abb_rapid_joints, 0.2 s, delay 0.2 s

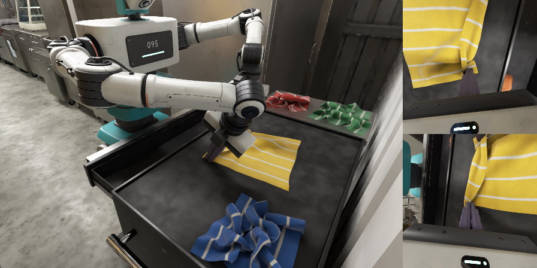R joints 91 18 -97 56 -60 101 -49, 482 -108 981, -46 17 -87, 88 0 -47, 2. L joints 105 28 -108 95 -77 74 -12, 477 94 975, 2 -7 -100, -97 -24 -1, 0. Torso joints 401. Base. Camera 780 -538 1382, -52 67 -53, 79 61 0
T_ROB_R: MoveAbsJ [91.2,18.0,-97.0,55.5,-60.2,100.9,-48.7], vmax, fine, tool0;
T_ROB_R: g_MoveTo 1.6;
T_ROB_L: MoveAbsJ [104.9,27.5,-108.4,95.3,-77.2,73.8,-11.6], vmax, fine, tool0;
T_ROB_L: g_MoveTo 0.0;
Set_torso [401.1];
Set_base [0.0,0.0,0.0];

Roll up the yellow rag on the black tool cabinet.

T_ROB_R: MoveAbsJ [91.2,17.8,-97.0,55.3,-60.2,101.0,-48.8], vmax, fine, tool0;
T_ROB_R: g_MoveTo 0.0;
T_ROB_L: MoveAbsJ [104.5,30.1,-108.2,97.2,-77.6,74.1,-18.1], vmax, fine, tool0;
